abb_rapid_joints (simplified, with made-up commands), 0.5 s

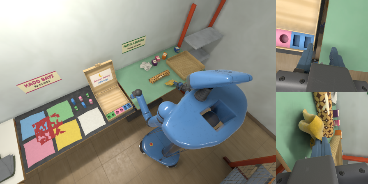R joints 45 -14 106 60 -49 -158, 479 -404 941, 93 0 -36, 36 0 93, 3. L joints -3 10 117 -1 -105 3, 537 194 1013, 38 0 -92, 0 -100 0, 40. Torso joints 745. Base. Camera -110 626 2323, 43 -33 -84, -54 -84 5
T_ROB_R: MoveAbsJ [44.5,-13.8,105.7,59.6,-49.0,-157.6], v10, fine, tool0;
T_ROB_R: g_MoveTo 2.8;
T_ROB_L: MoveAbsJ [-3.3,9.5,117.4,-1.1,-104.6,2.8], v10, fine, tool0;
T_ROB_L: g_MoveTo 40.2;
Set_torso [745.2];
Set_base [0.0,0.0,0.0];

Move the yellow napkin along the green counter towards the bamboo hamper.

T_ROB_R: MoveAbsJ [53.5,-12.1,107.6,55.1,-60.7,-156.3], v150, fine, tool0;
T_ROB_R: g_MoveTo 4.6;
Set_base [-0.1,0.0,0.0];
